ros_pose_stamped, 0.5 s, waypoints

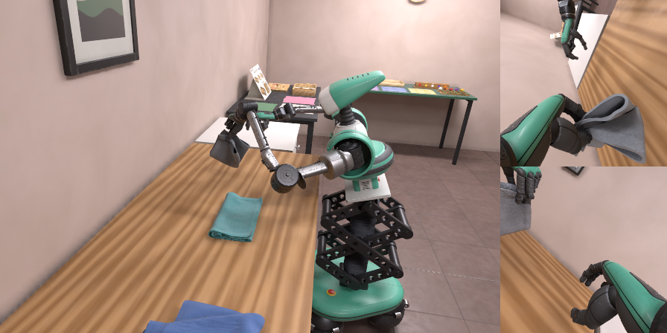R 573 -199 954, 51 17 -85, 80 26 53, 50, tips 15 14 124, 23 79 125, 7 79 125, -10 40 66, -22 39 60. L 621 130 1014, 55 6 -83, -9 100 1, 8, tips 14 -32 124, 24 -55 125, 6 -55 124, -11 -43 56, -22 -42 51. Base. Camera 215 1652 1540, 18 -90 -39, -98 -21 3
right_pose: {position: {x: 0.5729, y: -0.1988, z: 0.9536}, orientation: {x: 0.563, y: 0.778, z: 0.227, w: 0.160}}
right_gripper: {position: 0.0498}
right_thumb: {thumb_x: 0.0148, thumb_y: 0.0142, thumb_z: 0.1243}
right_index: {index_x: 0.0234, index_y: 0.0788, index_z: 0.1248}
right_middle: {middle_x: 0.0066, middle_y: 0.0792, middle_z: 0.1250}
right_ring: {ring_x: -0.0098, ring_y: 0.0402, ring_z: 0.0659}
right_little: {little_x: -0.0216, little_y: 0.0388, little_z: 0.0596}
left_pose: {position: {x: 0.6209, y: 0.1301, z: 1.0136}, orientation: {x: -0.041, y: 0.956, z: 0.017, w: 0.290}}
left_gripper: {position: 0.0080}
left_thumb: {thumb_x: 0.0139, thumb_y: -0.0322, thumb_z: 0.1244}
left_index: {index_x: 0.0240, index_y: -0.0549, index_z: 0.1250}
left_middle: {middle_x: 0.0065, middle_y: -0.0555, middle_z: 0.1245}
left_ring: {ring_x: -0.0105, ring_y: -0.0431, ring_z: 0.0557}
left_little: {little_x: -0.0221, little_y: -0.0418, little_z: 0.0505}
base: {forward: 0.0000, left: 0.0000, turn_left: 0.000}

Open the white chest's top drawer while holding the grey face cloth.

right_pose: {position: {x: 0.5728, y: -0.1984, z: 0.9539}, orientation: {x: 0.563, y: 0.778, z: 0.227, w: 0.160}}
right_gripper: {position: 0.0501}
right_thumb: {thumb_x: 0.0149, thumb_y: 0.0140, thumb_z: 0.1243}
right_index: {index_x: 0.0234, index_y: 0.0789, index_z: 0.1248}
right_middle: {middle_x: 0.0066, middle_y: 0.0793, middle_z: 0.1250}
right_ring: {ring_x: -0.0100, ring_y: 0.0408, ring_z: 0.0651}
right_little: {little_x: -0.0214, little_y: 0.0388, little_z: 0.0597}
left_pose: {position: {x: 0.6209, y: 0.1300, z: 1.0137}, orientation: {x: -0.041, y: 0.956, z: 0.018, w: 0.290}}
left_gripper: {position: 0.0000}
left_thumb: {thumb_x: 0.0173, thumb_y: -0.0539, thumb_z: 0.1167}
left_index: {index_x: 0.0219, index_y: -0.0465, index_z: 0.1216}
left_middle: {middle_x: 0.0058, middle_y: -0.0474, middle_z: 0.1209}
left_ring: {ring_x: -0.0108, ring_y: -0.0434, ring_z: 0.0555}
left_little: {little_x: -0.0216, little_y: -0.0416, little_z: 0.0508}
base: {forward: -0.0002, left: 0.0001, turn_left: 0.000}
